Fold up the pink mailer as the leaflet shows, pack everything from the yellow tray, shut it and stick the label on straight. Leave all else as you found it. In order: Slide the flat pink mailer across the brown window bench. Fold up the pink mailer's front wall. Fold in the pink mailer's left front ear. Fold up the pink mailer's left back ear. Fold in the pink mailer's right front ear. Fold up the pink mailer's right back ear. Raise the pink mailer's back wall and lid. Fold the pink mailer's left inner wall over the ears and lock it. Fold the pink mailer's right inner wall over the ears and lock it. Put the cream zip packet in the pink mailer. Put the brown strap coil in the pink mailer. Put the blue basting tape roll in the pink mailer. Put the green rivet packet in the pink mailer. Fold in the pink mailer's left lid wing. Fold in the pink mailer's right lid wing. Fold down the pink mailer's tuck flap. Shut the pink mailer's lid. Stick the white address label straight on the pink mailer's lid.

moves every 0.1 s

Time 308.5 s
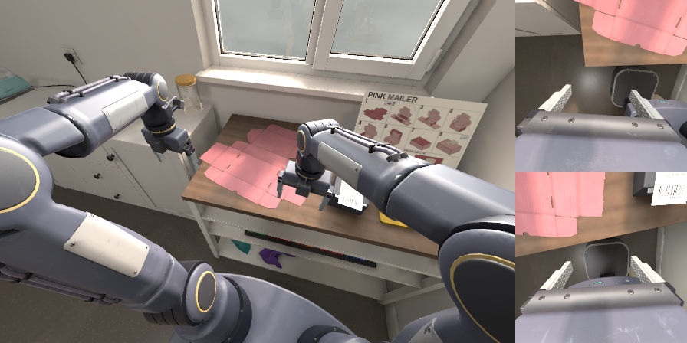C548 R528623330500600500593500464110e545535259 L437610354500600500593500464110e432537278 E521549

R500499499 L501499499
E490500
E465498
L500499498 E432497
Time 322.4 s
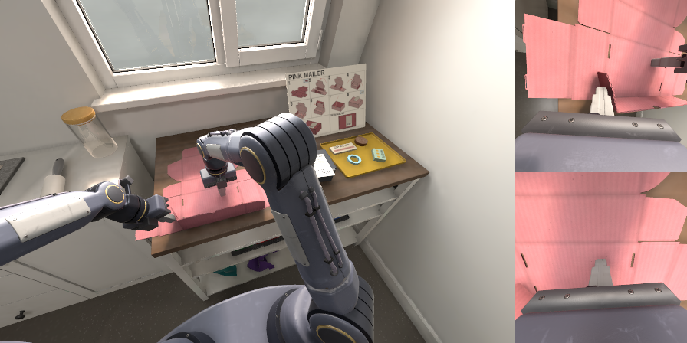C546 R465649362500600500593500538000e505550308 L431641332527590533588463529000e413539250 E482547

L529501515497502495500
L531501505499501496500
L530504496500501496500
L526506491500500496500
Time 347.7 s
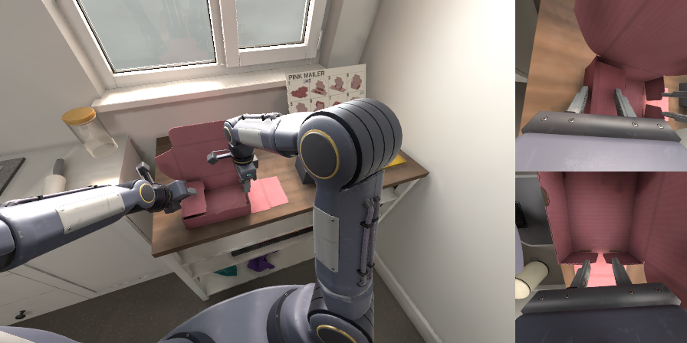C546 R486634359500600501463499593041e525539301 L439634349512579560589465528048e426536256 E482547

L505517501500498518500
L502519500498499518500
L496520498497500519500
L491518497497500518500
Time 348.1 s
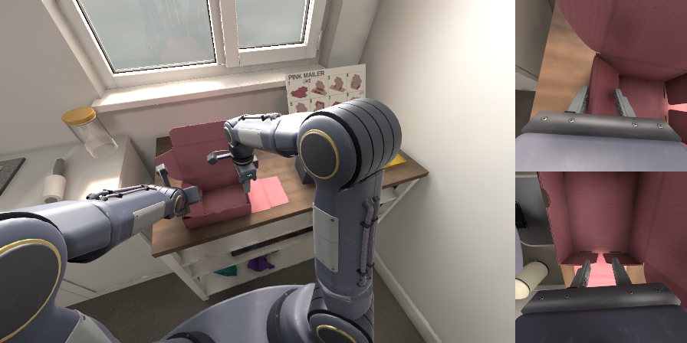C546 R486634359499600501463499593040e524539301 L439640349490580559595490530047e452536261 E482547

L491508498499500511500
hold
hold
hold
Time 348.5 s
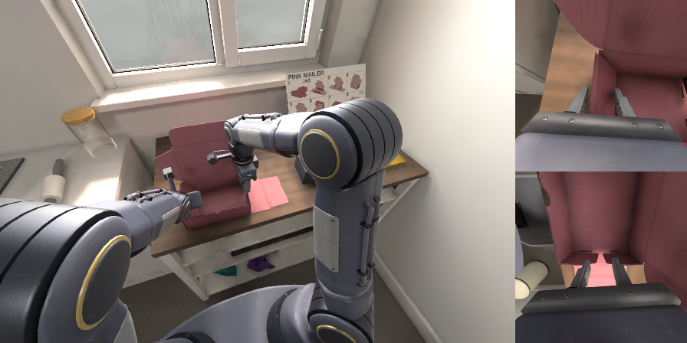C546 R486634359500600501463499593040e524539300 L437642348482579559596500529048e460538263 E482547

L499500499500499501460
hold
hold
hold
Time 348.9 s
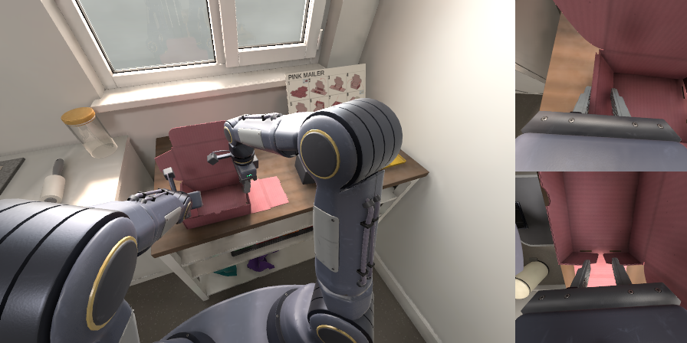C546 R486634359500600501463499593040e524539300 L437642348481579559595500530029e461538263 E482547

hold
hold
L502500501
L502499501
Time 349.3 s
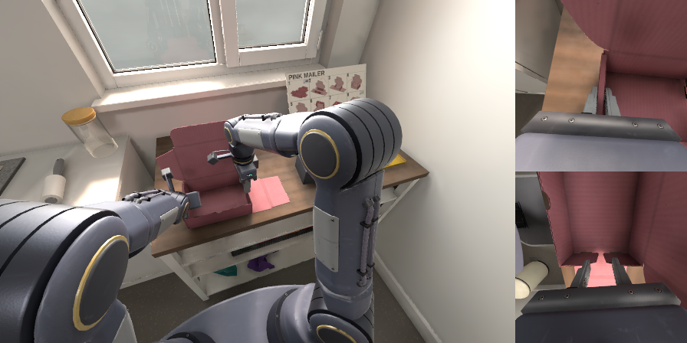C546 R486634359500600501463499593040e525539301 L437642348482579559595499530013e460538262 E482547

hold
L503498501
L503497501
L503497501
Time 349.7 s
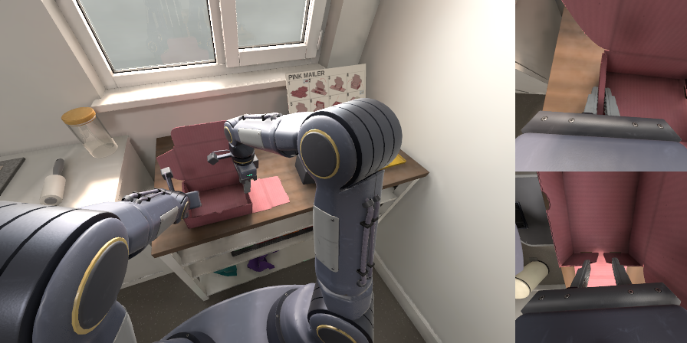C546 R486634359500600501463499593040e525539301 L436641348481579559595500530011e460537262 E482547

hold
L503498501500500500497
hold
hold
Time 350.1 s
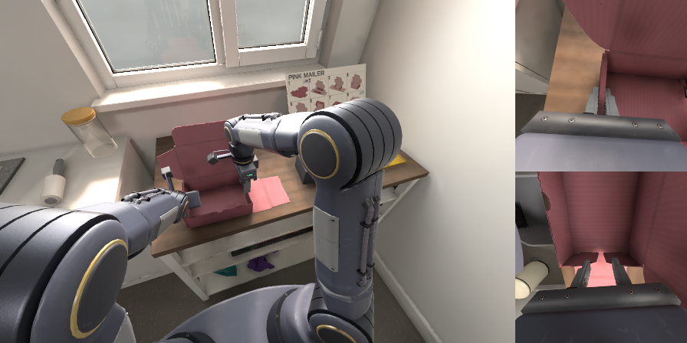C546 R486634359500600501463499593040e525539301 L436641348481579559595501530009e460537261 E482547

hold
hold
hold
R505496501499504500500e498500498 L503504501
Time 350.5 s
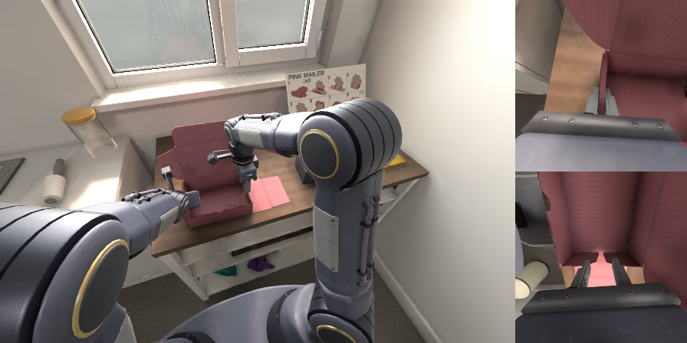C546 R486634359500600501463499593040e525539301 L437641348481579559596501530009e460537261 E482547

R509488504499510500500 L503509501
R512488505500515500500 L501511500
R513494504501518500500 L500513499
R513500503500518500500 L500517499
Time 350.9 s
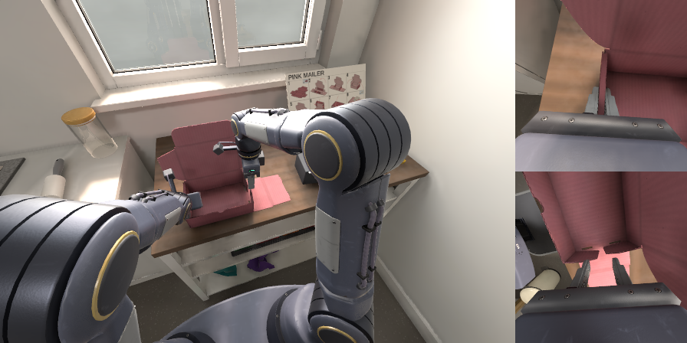C546 R491631361500600501485499599041e525539299 L437643349481578559595500530010e461538264 E482547

R514500503500518500500 L500516499
R514500503500519500500 L500515499
R514500503500519500500 L499515498
R514501503500519500500 L499515498
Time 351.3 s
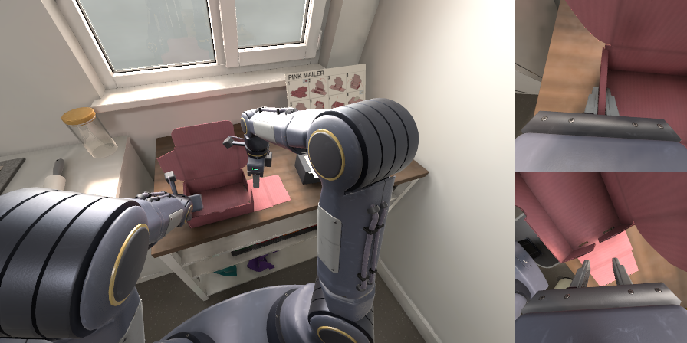C546 R498631363500600501514499599041e526538298 L437646349482579559595500530010e461539266 E482547

R514501503500519500500 L499516498
R513502504500519500500 L499516499
R514504505500519500500e496501500
R514505505500518500500 L499515499
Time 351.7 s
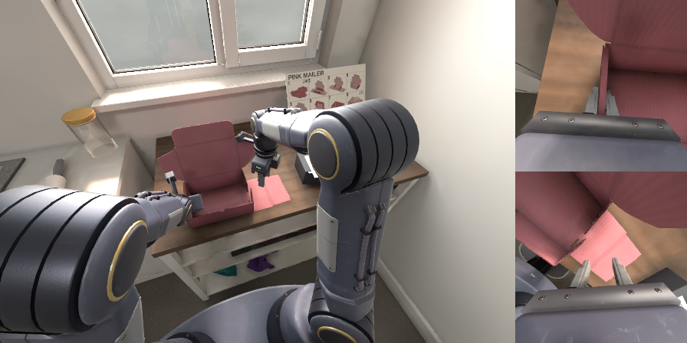C546 R504632365500600501541499591041e526538298 L437646349482579558595500530010e461539267 E482547

R514505505500518500500
R514506505500519500500
R514508506500519500500
R514509506500519500500
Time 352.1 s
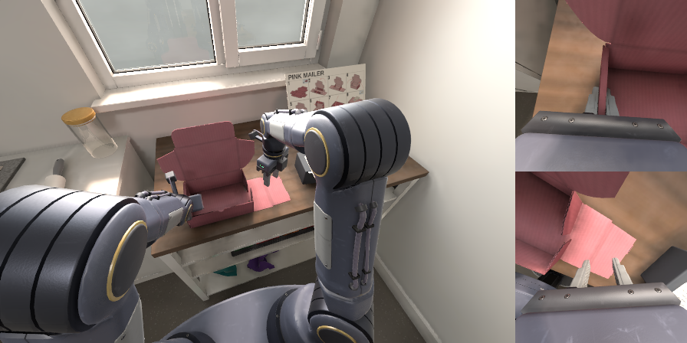C546 R510635367499600501565500576041e525539299 L437646349482580558595500530009e461539267 E482547

R514508506499519500500
R514509506500519500500
R514509506500519500500
R513509506500518500500
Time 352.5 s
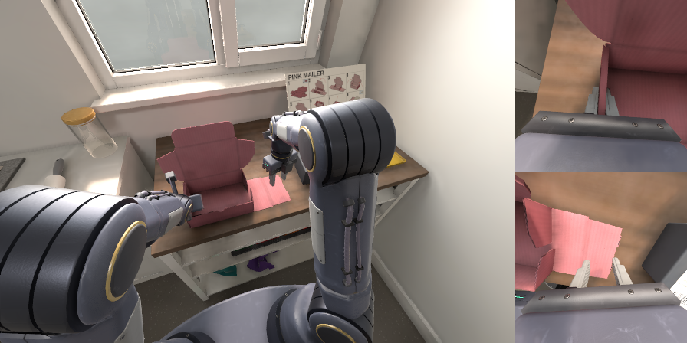C546 R516639369499600500584500554041e524540302 L437646349482580557595500530009e461539267 E482547

R513509506500518500500e491505507
R514509506500519500500e491506507
R513508506500518500500
R508505504500511499500
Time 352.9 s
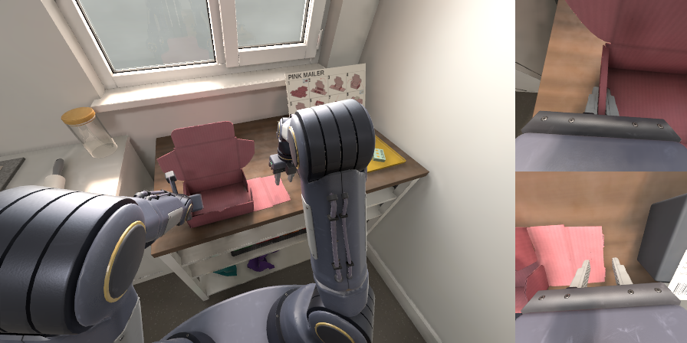C546 R522643372500600500595500530041e521542305 L437646349482580557595500530009e460539267 E482547

hold
R499500500500500500500
hold
R500500500500500500460 L499513500
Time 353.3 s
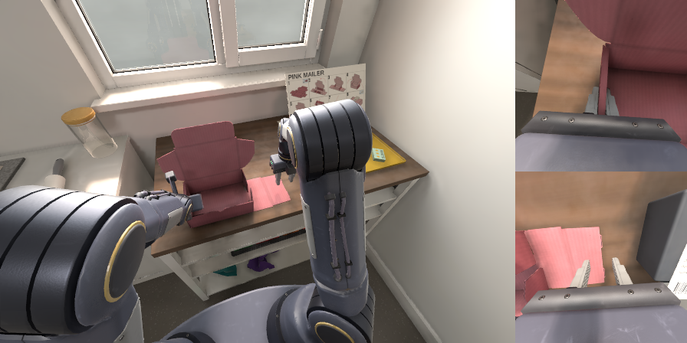C546 R522643372500600501596500529041e520542306 L437646349482580557595500530009e460539267 E482547

R498502501 L497506499
R496505502 L494499498
R495505503500499500500 L485497495
R495505502 L479497494
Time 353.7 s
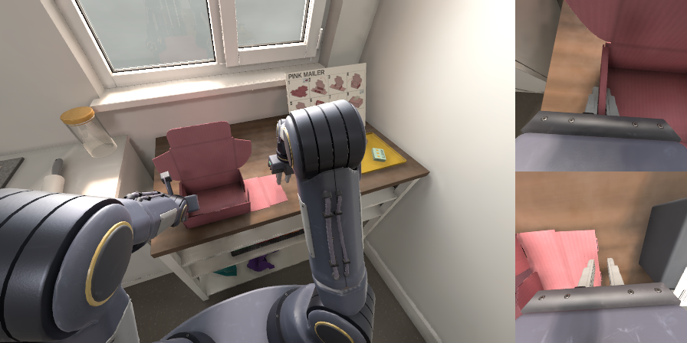C546 R521645373500600500595500530016e519543306 L433645347481580558595500530009e459538265 E482547

R496509500 L484499495
R498513499 L495502498
R499512499 L500503499
R500508499
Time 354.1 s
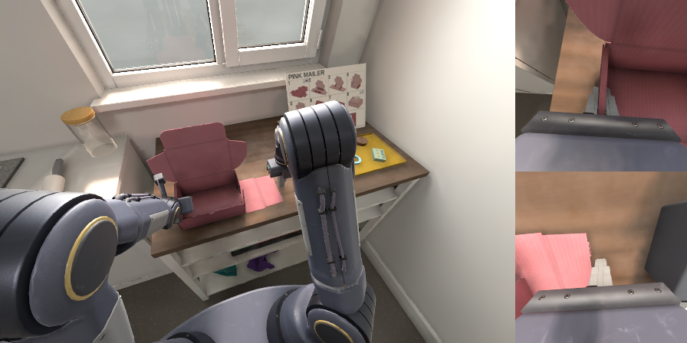C546 R520650373500600500595500530000e518545309 L430646346482579558595500530009e455538265 E482547

R500504499
hold
hold
R493501498500499500500
R488501497
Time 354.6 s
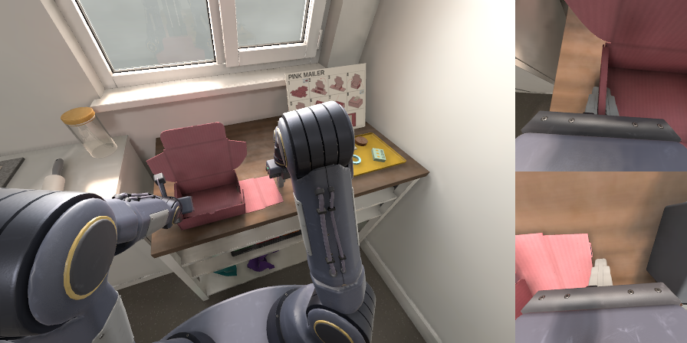C546 R518650373500600500595500531000e517545309 L430646346482579558595500530009e455538266 E482547

R489501497500499500500
R494500498
R496499499
R496497499
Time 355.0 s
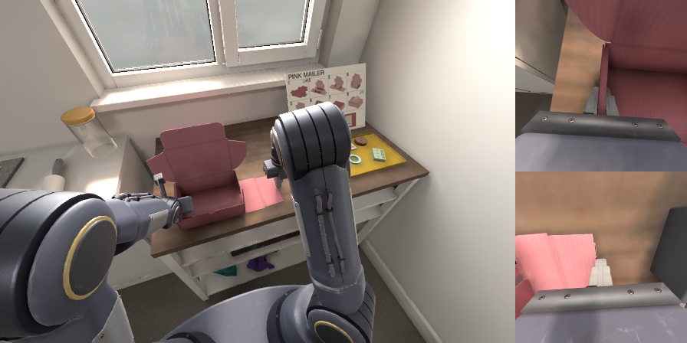C546 R517650373501600500595499531000e516545309 L430646346481580558595500530009e455538265 E482547

R496493498499500505500
R496489497497500509500
R495486497496499514500
R493484497495499517500
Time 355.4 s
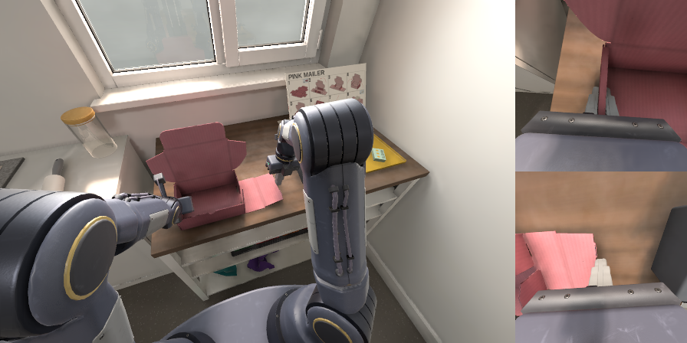C546 R516645372487599496594514531000e523544309 L430646346481580557595501530009e455538265 E482547

R489481496494500519500
R485480494494500520500
R480481493494499520500
R477484492494499520500
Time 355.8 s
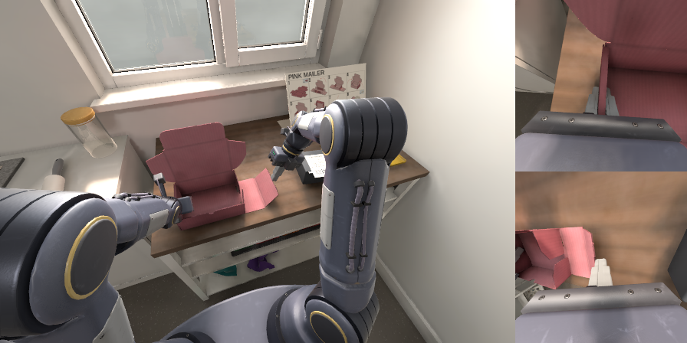C546 R510638371460591487586542529000e533543311 L430646346481580557595501530009e455538266 E482547

R475489491494499520500e509504508
R476494491494500519500
R480502493494500519500
R486510494494500518500
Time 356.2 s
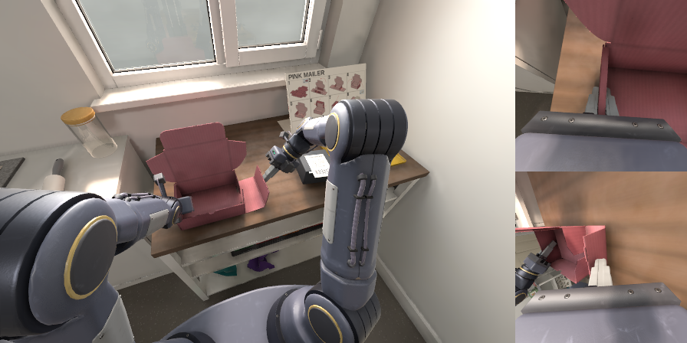C546 R501637368436574480571567524000e537546315 L430646346481580557595501530009e455538266 E482547

R493515497496500513500
R498516498498500507500
R500510499499500503500
hold
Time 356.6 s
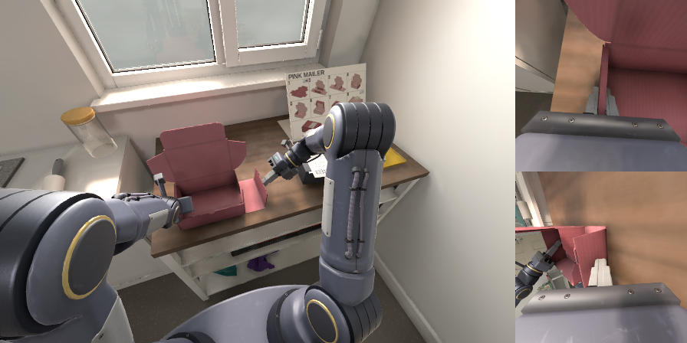C546 R501642367429567477563574521000e539550322 L430646346481580557595501530009e455538265 E482547

R499500499
hold
R499500499500500500540
R499498499501501500540
R498496499503502500540
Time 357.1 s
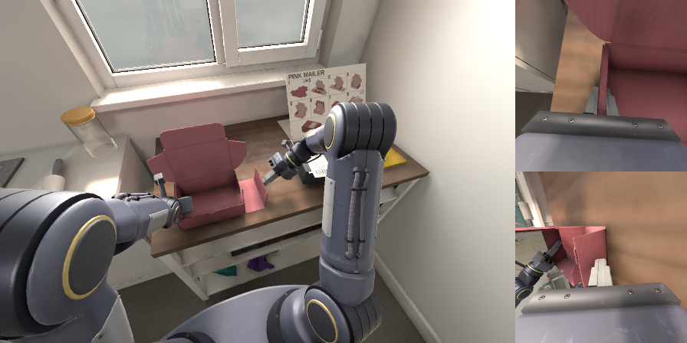C546 R500642367429567479563575521000e539550322 L430646346481580557595501530009e455538265 E482547

R496493499504504500540
R493492498504505501540
R489491497506506501535
R485489497507507499500
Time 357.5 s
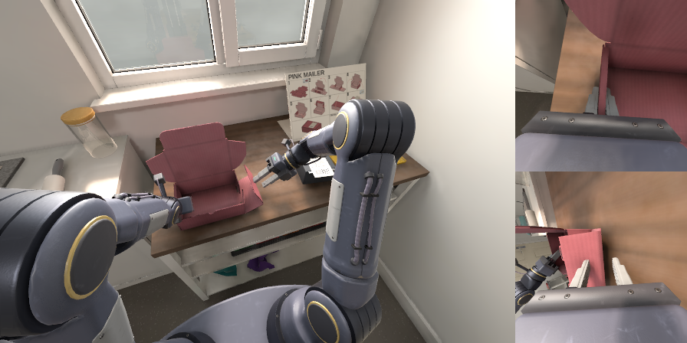C546 R497639366426567489564574522047e541547317 L430646346481580557595501530009e455538266 E482547

R482488496508508497500
R481489496510508496500
R480492495511508494500
R480494495511508493500
